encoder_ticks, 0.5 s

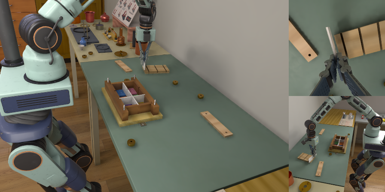R joints -15 49 23 85 -22 51 -33, 522 288 64, 0 0 -100, 98 -20 0, 3. Torso joints 372. Base. Camera 39 -813 564, 36 78 -51, 92 -38 6
1876,2601,2310,3017,1796,2624,1672,3,372,0,0,2048

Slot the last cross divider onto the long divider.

1946,2368,2277,3266,1904,2583,1867,0,372,0,0,2048
